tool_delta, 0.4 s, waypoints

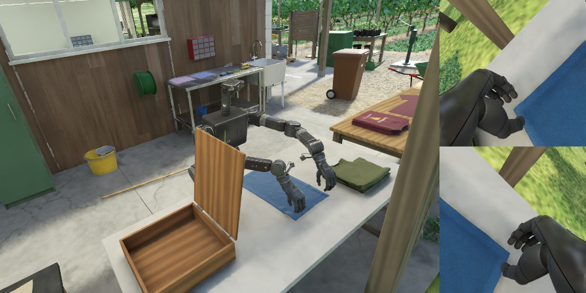R 302 916 1022, -3 100 3, 70 4 -71, 34, tips 15 23 124, 21 71 126, 4 71 125, -13 72 122, -28 74 110. L 489 917 1164, -2 100 4, -43 -5 90, 34, tips 15 -23 124, 21 -71 125, 4 -71 125, -13 -72 121, -27 -74 109. Base. Camera 982, -4 47 88, 100 9 0

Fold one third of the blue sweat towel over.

R500517540499500501501t500500500i501500500m500500500r500500500l500500500 L502483539502500497501t500500500i500500500m500500500r500500500l500500500
